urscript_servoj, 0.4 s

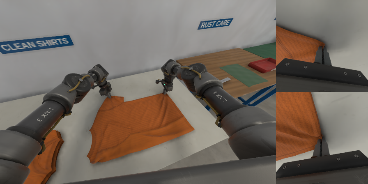R joints 82 10 -128 30 -60 28 -158, 673 -302 14, 0 0 -100, 99 14 0, 3. L joints 80 -2 -135 22 -54 43 27, 678 178 16, -3 -15 -99, 97 -25 1, 3. Torso joints 765. Base. Head -6 48. Camera 127 -8 659, 67 -7 -74, -10 -99 0
servoj([1.4245, 0.1727, -2.2333, 0.5188, -1.0535, 0.4906, -2.7521]) # right
rq_move(249) # right
servoj([1.3998, -0.0283, -2.3530, 0.3924, -0.9374, 0.7473, 0.4665]) # left
rq_move(248) # left
set_torso([0.765])
set_base([0.000, 0.000, 0.0000])
set_head([-0.1032, 0.8375])

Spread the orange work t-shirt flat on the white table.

servoj([1.4553, 0.2338, -2.1595, 0.6320, -1.0710, 0.4052, -2.7328]) # right
rq_move(244) # right
servoj([1.4497, 0.0684, -2.1049, 0.5662, -1.0714, 0.5058, 0.4198]) # left
rq_move(255) # left
set_base([0.000, 0.000, -0.0005])
set_head([-0.1029, 0.8364])
